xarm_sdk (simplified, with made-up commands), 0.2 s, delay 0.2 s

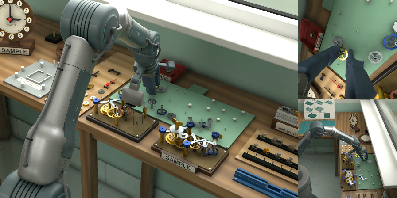R 719 -47 22, 39 -2 -92, -92 4 -39, 22. Base. Camera -617 -439 934, 79 24 -56, 32 -95 5
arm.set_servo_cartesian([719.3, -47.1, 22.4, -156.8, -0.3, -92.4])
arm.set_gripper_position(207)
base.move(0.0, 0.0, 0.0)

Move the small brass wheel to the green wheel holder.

arm.set_servo_cartesian([719.3, -47.0, 17.1, -156.8, -0.3, -92.4])
arm.set_gripper_position(134)
base.move(0.0, -0.2, 0.0)
